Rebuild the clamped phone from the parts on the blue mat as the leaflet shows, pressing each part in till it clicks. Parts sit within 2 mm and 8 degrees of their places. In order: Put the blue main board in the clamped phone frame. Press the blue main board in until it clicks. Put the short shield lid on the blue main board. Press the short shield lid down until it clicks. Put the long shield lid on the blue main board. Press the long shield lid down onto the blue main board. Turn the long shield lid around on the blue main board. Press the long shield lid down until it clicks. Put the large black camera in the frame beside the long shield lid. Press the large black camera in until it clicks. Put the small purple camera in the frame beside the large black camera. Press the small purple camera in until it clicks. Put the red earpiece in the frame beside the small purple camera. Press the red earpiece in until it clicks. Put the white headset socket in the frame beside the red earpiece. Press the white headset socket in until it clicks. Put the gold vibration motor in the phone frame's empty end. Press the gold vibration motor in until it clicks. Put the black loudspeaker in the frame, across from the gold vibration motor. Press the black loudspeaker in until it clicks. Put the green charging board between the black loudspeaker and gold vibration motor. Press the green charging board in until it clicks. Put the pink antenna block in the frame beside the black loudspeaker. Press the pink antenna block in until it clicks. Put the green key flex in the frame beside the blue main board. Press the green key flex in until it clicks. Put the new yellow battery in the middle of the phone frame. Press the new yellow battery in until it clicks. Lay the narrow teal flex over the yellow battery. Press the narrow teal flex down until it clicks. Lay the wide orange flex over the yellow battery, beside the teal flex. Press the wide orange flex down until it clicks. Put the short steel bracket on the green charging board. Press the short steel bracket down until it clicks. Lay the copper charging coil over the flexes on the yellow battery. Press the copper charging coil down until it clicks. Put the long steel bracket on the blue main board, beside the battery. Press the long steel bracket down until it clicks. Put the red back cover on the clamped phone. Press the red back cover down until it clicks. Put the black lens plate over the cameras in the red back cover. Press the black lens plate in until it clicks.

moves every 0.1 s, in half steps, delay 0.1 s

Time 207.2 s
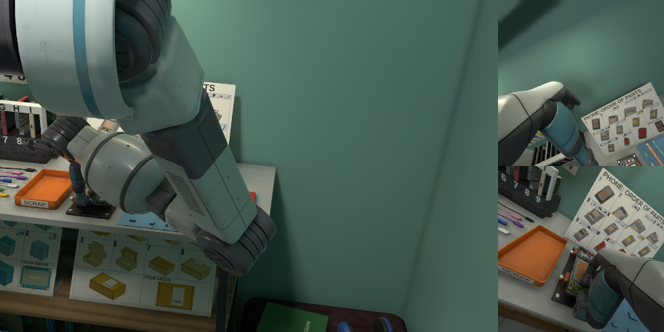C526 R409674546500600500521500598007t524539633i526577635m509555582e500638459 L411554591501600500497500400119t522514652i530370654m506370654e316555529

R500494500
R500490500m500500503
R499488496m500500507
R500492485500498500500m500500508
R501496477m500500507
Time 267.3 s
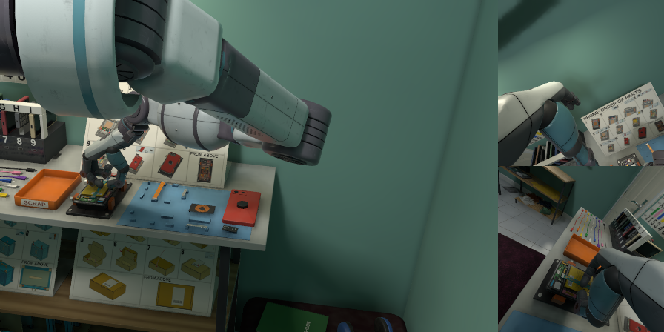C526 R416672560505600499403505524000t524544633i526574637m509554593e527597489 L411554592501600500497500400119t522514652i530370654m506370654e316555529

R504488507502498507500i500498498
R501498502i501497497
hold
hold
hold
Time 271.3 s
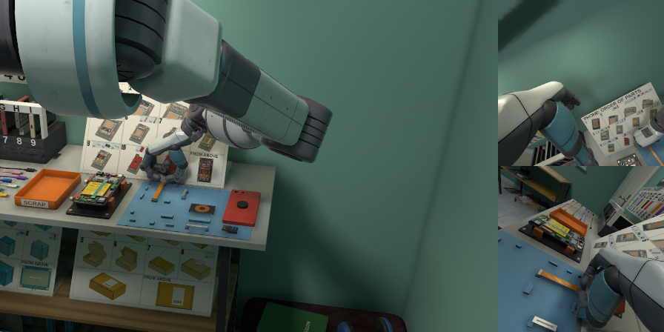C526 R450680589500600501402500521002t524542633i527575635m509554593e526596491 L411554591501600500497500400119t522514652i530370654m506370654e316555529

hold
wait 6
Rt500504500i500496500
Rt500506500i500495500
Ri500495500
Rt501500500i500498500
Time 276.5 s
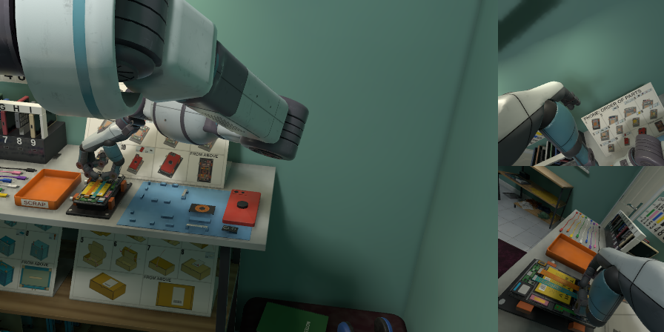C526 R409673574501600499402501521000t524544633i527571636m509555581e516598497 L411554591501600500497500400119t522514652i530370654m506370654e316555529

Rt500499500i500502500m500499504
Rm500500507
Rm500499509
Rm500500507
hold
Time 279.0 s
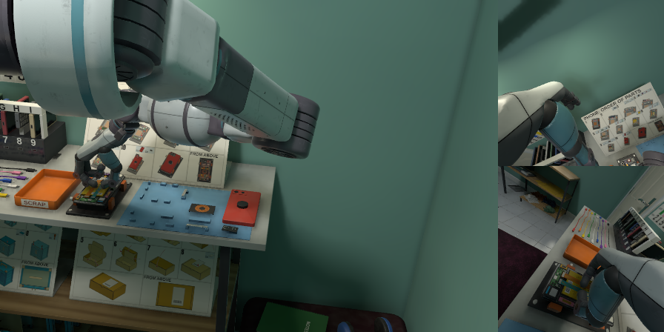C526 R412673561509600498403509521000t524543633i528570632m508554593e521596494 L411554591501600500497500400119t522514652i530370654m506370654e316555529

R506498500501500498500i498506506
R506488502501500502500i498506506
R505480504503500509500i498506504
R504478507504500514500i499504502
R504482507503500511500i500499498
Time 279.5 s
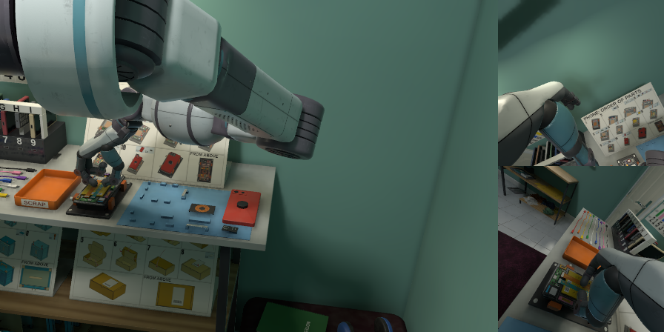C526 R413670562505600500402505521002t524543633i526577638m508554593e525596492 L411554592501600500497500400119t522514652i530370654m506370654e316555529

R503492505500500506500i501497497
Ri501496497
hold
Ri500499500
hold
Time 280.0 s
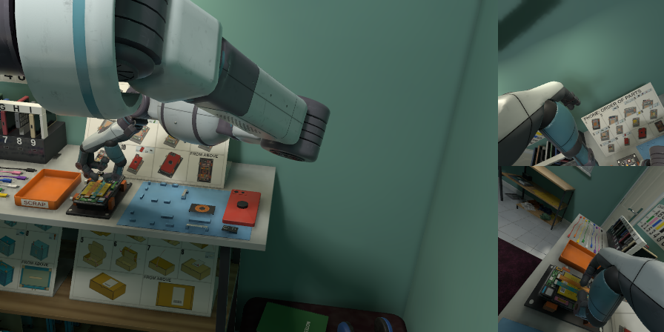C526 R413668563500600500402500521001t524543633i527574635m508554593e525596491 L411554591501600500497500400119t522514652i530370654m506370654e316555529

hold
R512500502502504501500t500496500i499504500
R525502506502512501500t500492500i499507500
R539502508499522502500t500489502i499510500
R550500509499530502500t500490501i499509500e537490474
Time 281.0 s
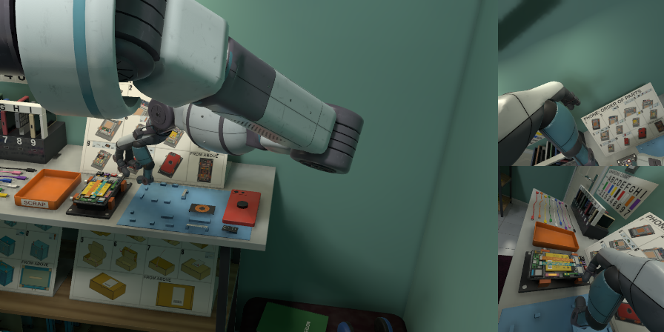C526 R435668567500600499429500571020t524530633i525587636m508554593e539595478 L411554591501600500497500400119t522514652i530370654m506370654e316555529

R581500514502580499500
R579502514501580498500
R581502514501576498500
R579504514503566497500
R572508511501554496500e498514485
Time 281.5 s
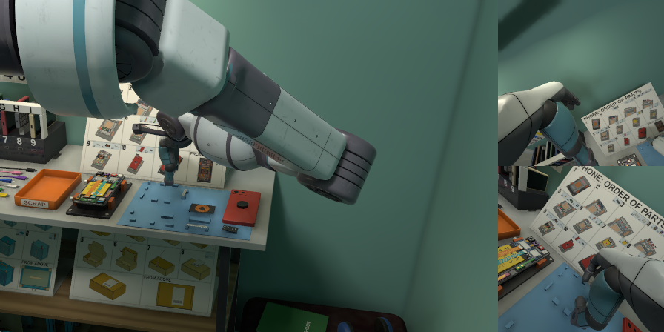C526 R457668571499600499493501600020t524529633i525587636m508554593e542603465 L411554591501600500497500400119t522514652i530370654m506370654e316555529

R556518509501538496500
R539526508501524496500
R520530502499512498500
R508524502
hold
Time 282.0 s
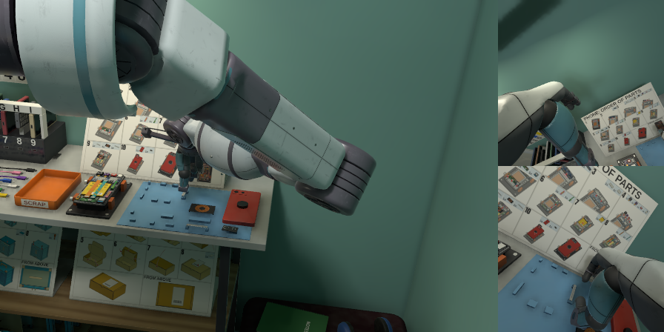C526 R468674573500600499519501598020t524529633i525587636m508554593e542606462 L411554591501600500497500400119t522514652i530370654m506370654e316555529

hold
R501502498
hold
R500502500500502500500
hold
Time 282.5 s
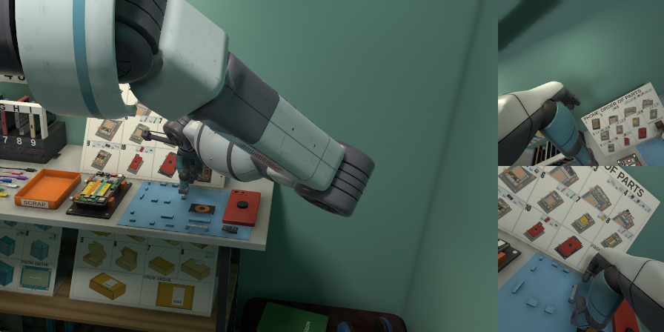C526 R468675573500600499519500598020t524529633i525587636m508554593e541607462 L411554591501600500497500400119t522514652i530370654m506370654e316555529

R500500500
hold
R498500499
R494506500500504500500
R489512503500506500500
R489516503501506498500
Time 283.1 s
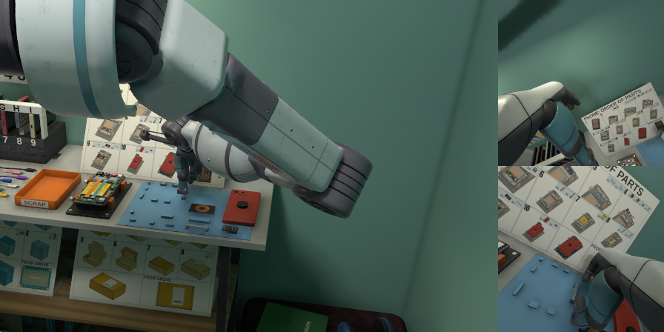C526 R467676573500600499522501598020t524529633i525587636m508554593e540607462 L411554591501600500497500400119t522514652i530370654m506370654e316555529

R493516502
R496514499500502500500
R500510500
R500508500
hold
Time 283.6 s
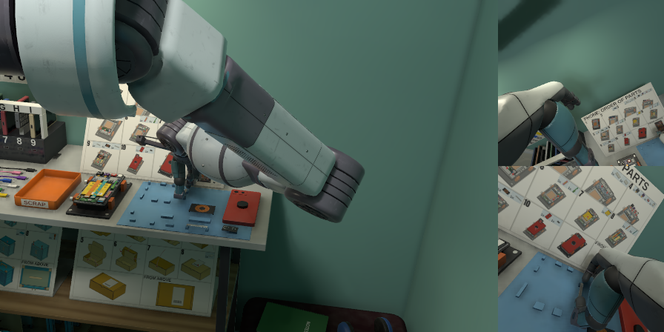C526 R466679573500600500524500597020t524529633i525587636m508554593e538610462 L411554591501600500497500400119t522514652i530370654m506370654e316555529

R500502500
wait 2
Rt500504500i500496500
Rt500505500i501495500
Ri501495500
Rt500498499i500499499
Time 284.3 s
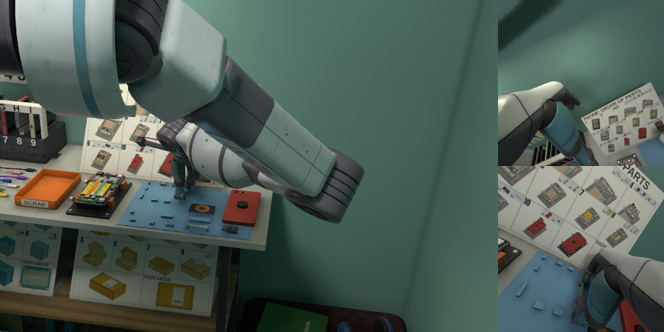C526 R466680573500600500524500597017t524532634i525584636m508554593e537611462 L411554591501600500497500400119t522514652i530370654m506370654e316555529

Rt500501499i500497498m500500498
Rt500502499i500496498m500499496
hold
Rt501504499m500500496
Rm500500496
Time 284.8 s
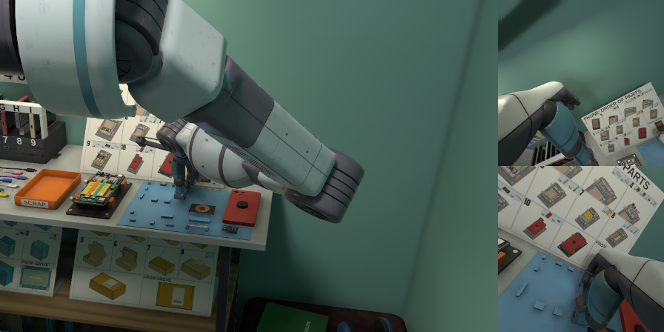C526 R466680573500600500524500597017t524531634i526583635m508553589e537610462 L411554591501600500497500400119t522514652i530370654m506370654e316555529

Rm500500496
Rm500500496
R500494500
R500482500m501501497
R496466499500498500500
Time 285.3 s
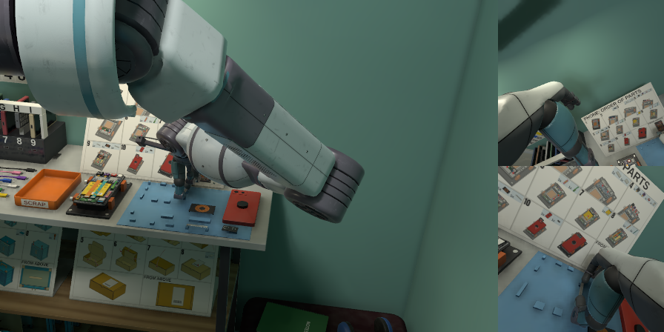C526 R466679573500600500524500597017t525531634i525583635m508554584e538610462 L411554591501600500497500400119t522514652i530370654m506370654e316555529

R487454494500494500500e512480508
R465458485500480500500m500501498e514478508
R439474475500460500500e511482505
R420490467500440500500e510482507
R409496462500424500500e512474514
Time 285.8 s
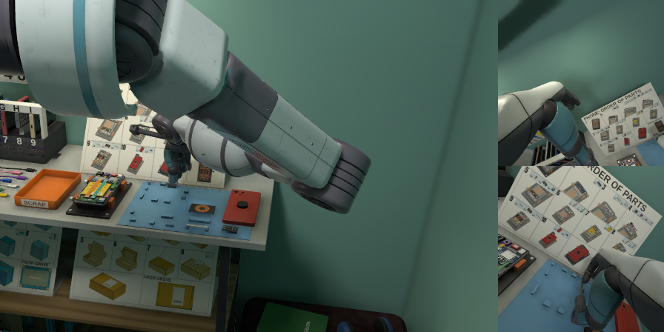C526 R459670570501600500508500600017t525531634i525583635m509555581e540606464 L411554591500600500497500400119t522514652i530370654m506370654e316555529

R407500461498416501500e511468524
R409500464497414503500e504464537
R408500466499412504500
R407498463499412504500
R409500462497416503500
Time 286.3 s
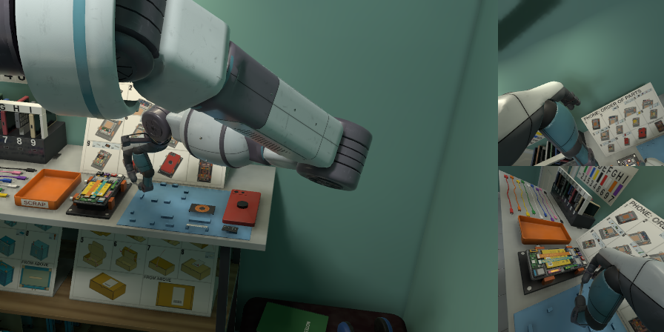C526 R432670559501600501431500572017t525531634i525583635m509555580e540597475 L411554591500600500497500400119t522514652i530370654m506370654e316555529

R412498465498426501500
R422500468498440501500
R435504472497456503500
R452510479497470503500
R469514486498484501500
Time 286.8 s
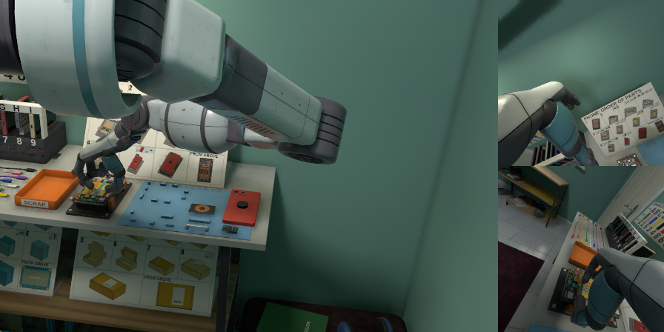C526 R412670550500600501403500524017t525531634i525583635m509555580e530595487 L411554592500600500497500400119t522514652i530370654m506370654e316555529

R483512493500492500500
hold
R498502499499500502500
hold
hold
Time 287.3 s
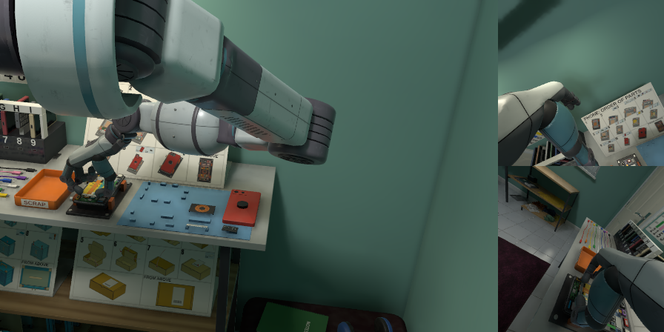C526 R408672549500600501402499519017t525531634i525583635m509555580e529596488 L411554591501600500497500400119t522514652i530370654m506370654e316555529

hold
R500502500498500499500
hold
R500502500
R500502500
R500504500
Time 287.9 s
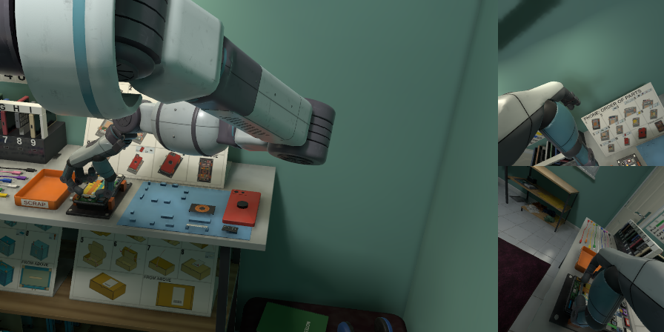C526 R408673549500600500402500519017t525531634i525583635m509555580e528596488 L411554591501600500497500400119t522514652i530370654m506370654e316555529

hold
Rt499503498
hold
hold
Rt500501499i501498499
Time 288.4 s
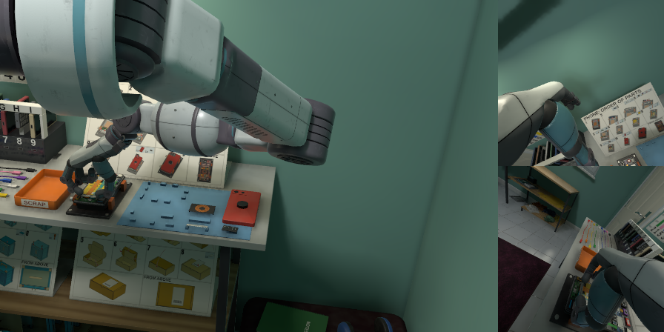C526 R408673549500600500402500519017t524532633i525584635m509555580e528596488 L411554591501600500497500400119t522514652i530370654m506370654e316555529

Rt501500500i500499500
Rt500499500i500501500
hold
Rt500498500i500502500
Rt500499500i500502500m500499504
Rm500500507
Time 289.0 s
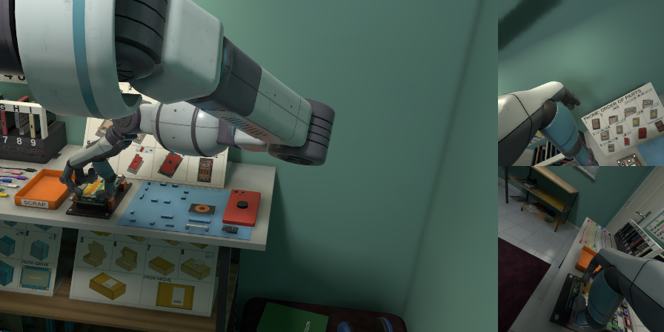C526 R408673549500600500402500519020t525530633i525585635m509555580e528597488 L411554591501600500497500400119t522514652i530370654m506370654e316555529

Rm500500507
Rm499500507
R500498500m499499506
R500494500
R500490500m500500502
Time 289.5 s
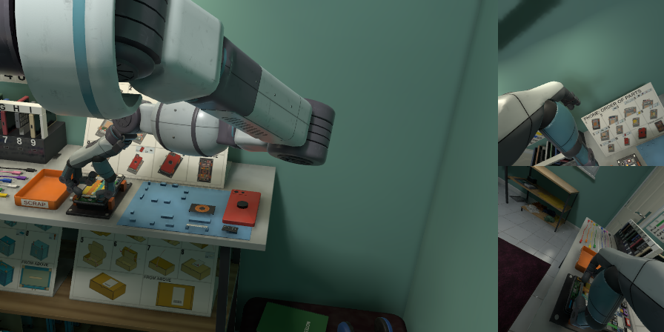C526 R408672549500600500402500519020t524530633i525586635m508554592e528596488 L411554591501600500497500400119t522514652i530370654m506370654e316555529

R508490500
R521494500e518486497
R532498499
R534500498
R527504500
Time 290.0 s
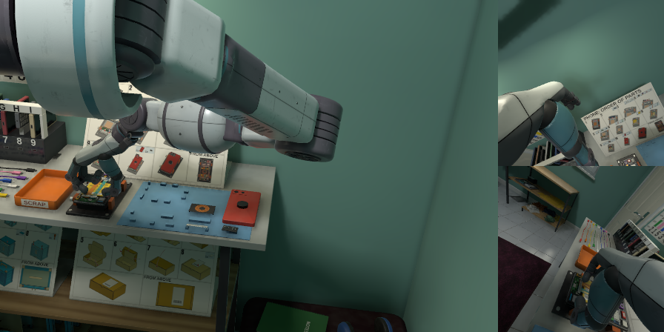C526 R413671548500600500402500519020t524530633i525586635m508554593e532594487 L411554591501600500497500400119t522514652i530370654m506370654e316555529

R513508500
R502512499
R500514500
R500516500
R502522501
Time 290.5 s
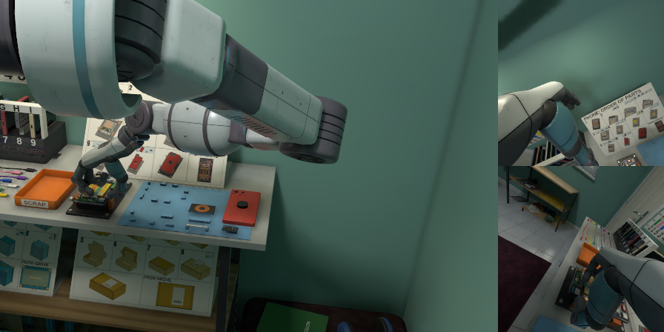C526 R415673548499600500402499519019t524530633i526585633m508554593e533594485 L411554591501600500497500400119t522514652i530370654m506370654e316555529

R502524499i499502502
hold
R504514499i499504504
R504502499i499504505
R504492499i498505506
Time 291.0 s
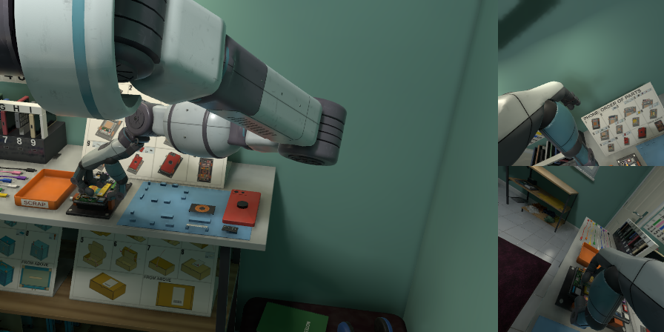C526 R415673548498600500402498519019t524530633i526584632m508554593e533595485 L411554591501600500497500400119t522514652i530370654m506370654e316555529

R502482501
R500478506
R501480511i500500499
R502488507i501498498
R501496502i501498498
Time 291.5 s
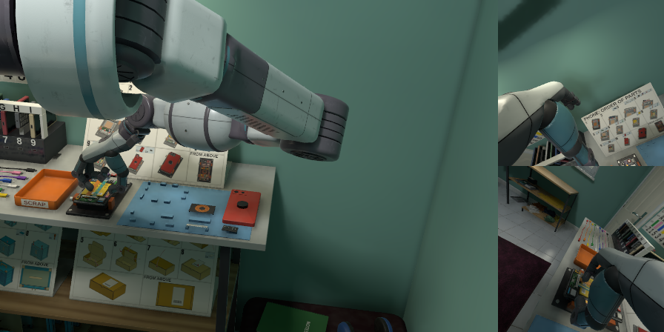C526 R416669550500600500402500519021t524530633i525588637m508554593e534593486 L411553591501600500497500400119t522514652i530370654m506370654e316555529

hold
Ri500499499
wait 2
R512500502500506500500t500497500i500503500
R529500502500512500500
R545500503500520500500
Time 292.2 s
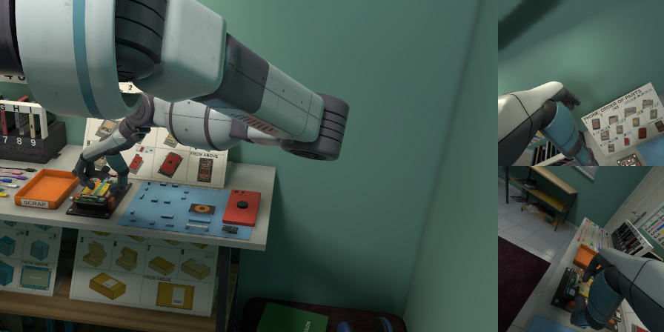C526 R417669550500600500402500521020t524530633i525587635m508554593e534593485 L411554591501600500497500400119t522514652i530370654m506370654e316555529

R556500502500530500500
R574502506500544500500
R584502505500558500500
R592500507502570499500
R596500506502576499500
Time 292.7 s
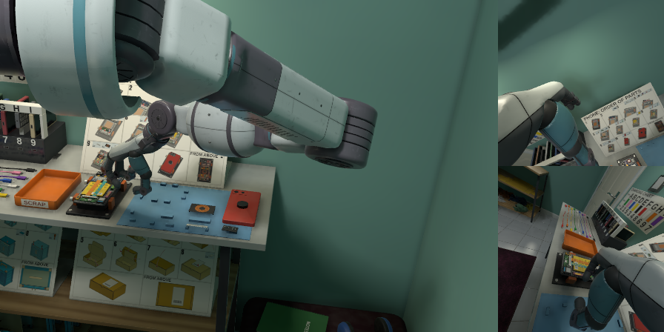C526 R436669551500600499419500558024t524527633i525589635m508554593e548591469 L411554591501600500497500400119t522514652i530370654m506370654e316555529

R599502505502580499500
R599502505502584499500e525514432
R599500505502584499500e517512443
R601500506502582499500e512512453
R595506504501570498500
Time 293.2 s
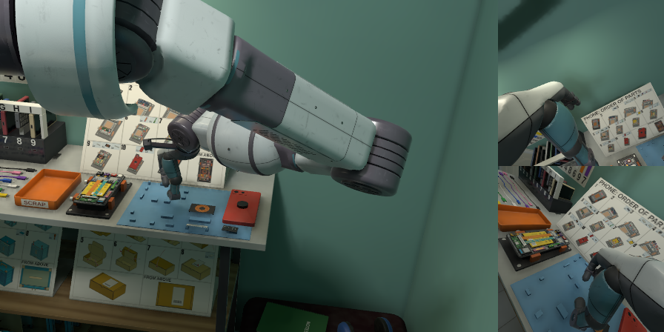C526 R460668553499600499474500597024t524527633i525589635m508554593e555593454 L411553591501600500497500400119t522514652i530370654m506370654e316555529

R587508503501556496500
R565516505499538496500
R545530503499522498500
R523534501501512498500
R508528500
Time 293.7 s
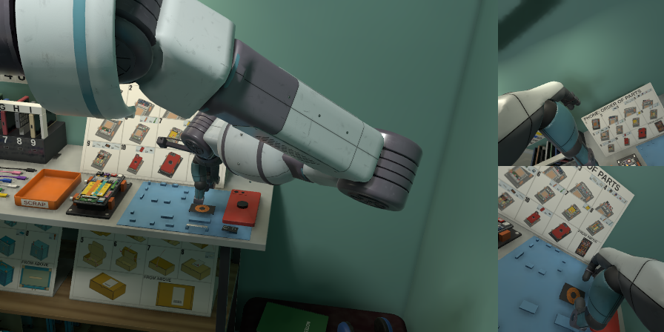C526 R481672554499600499520501598024t524527633i525589635m508554593e556595447 L411554591501600500497500400119t522514652i530370654m506370654e316555529

R500516500
hold
hold
hold
hold
R496508501
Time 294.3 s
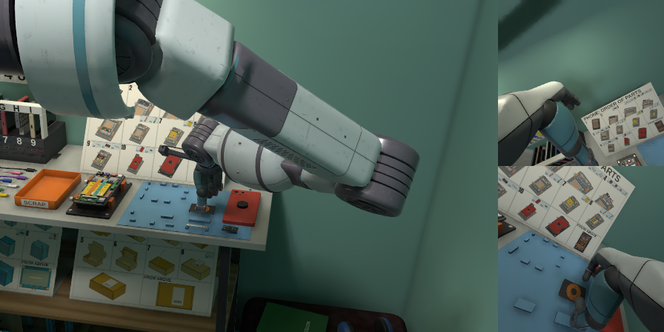C526 R482676554500600500522500598024t524527633i525589635m508554593e555597446 L411554591501600500497500400119t522514652i530370654m506370654e316555529

R491514501498500499500
R492518500
R496516501
R498514501
R500510500
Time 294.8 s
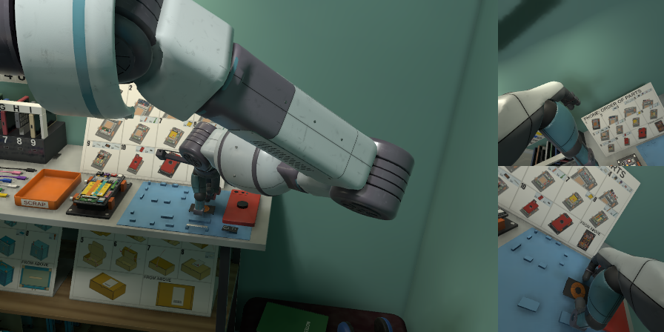C526 R480680554500600499522501598024t524527633i525589635m508554593e553600447 L411554591501600500497500400119t522514652i530370654m506370654e316555529

R500508500
hold
hold
R500500500
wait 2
Rt500504500i500496500
Rt500505500i500495500
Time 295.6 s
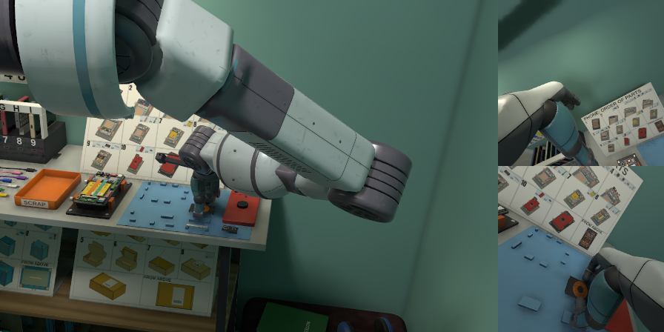C526 R480681554500600499522501598024t524527633i525589635m508554593e553600447 L411554591501600500497500400119t522514652i530370654m506370654e316555529

Ri500495500
Rt500499500i500499500
Rt500500499i500498499m500500499
Rt500501499i501497499m500499496
hold
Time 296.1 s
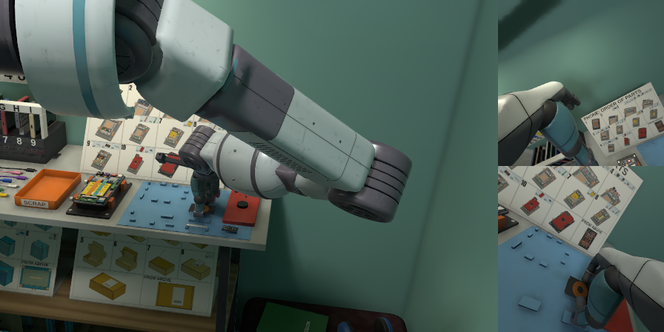C526 R480681554500600499522501598019t524530633i525585635m508554592e553600447 L411554591501600500497500400119t522514652i530370654m506370654e316555529

Rt500503499i500496499m500500496
Rt500503499i500496499m500500496
Rm500500496
Rm500500496
R500494500m500500496
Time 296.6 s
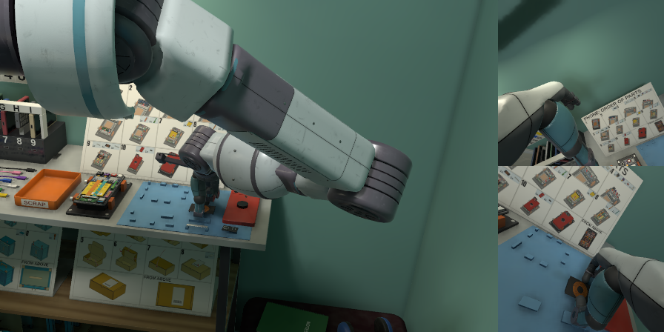C526 R480681554500600499522501598018t524531633i525584635m508554585e553600447 L411554591501600500497500400119t522514652i530370654m506370654e316555529

R500484500
R498468499m500501498e508482507
R496456501
R478454504
R451464504
